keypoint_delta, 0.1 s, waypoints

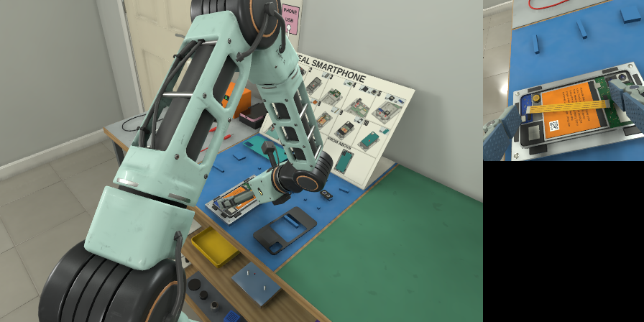R -3 610 671, -53 68 51, 71 2 70, 115. Base. Camera 647, 0 60 80, 100 0 0

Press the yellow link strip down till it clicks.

R499491500530503528473501471 B500500500
